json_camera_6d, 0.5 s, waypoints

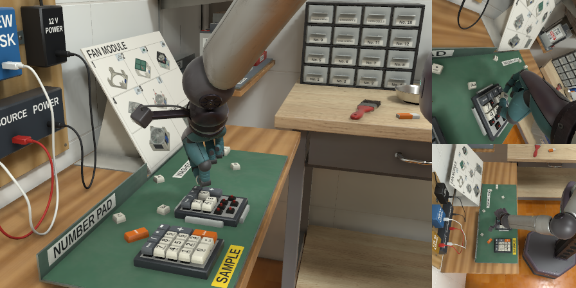R -26 69 838, 13 92 36, -26 -32 91, 5, tips 18 32 107, 18 60 108, 7 44 70, -10 40 63, -22 39 57. Base. Camera 398, 1 -95 -33
{"arm": {"position": [-0.026, 0.069, 0.838], "rotation": [-0.958, 0.212, -0.193, -0.255, -0.320, 0.913], "gripper": 0.005, "thumb": [0.018, 0.032, 0.107], "index": [0.018, 0.060, 0.108], "middle": [0.007, 0.044, 0.070], "ring": [-0.010, 0.040, 0.063], "little": [-0.022, 0.039, 0.057]}, "base": [0.000, 0.000, 0.000]}

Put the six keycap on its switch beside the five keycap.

{"arm": {"position": [-0.004, 0.086, 0.840], "rotation": [-0.957, 0.053, 0.284, 0.255, -0.311, 0.916], "gripper": 0.003, "thumb": [0.017, 0.033, 0.105], "index": [0.018, 0.058, 0.106], "middle": [0.006, 0.044, 0.070], "ring": [-0.010, 0.041, 0.062], "little": [-0.021, 0.039, 0.057]}, "base": [0.000, 0.000, 0.000]}
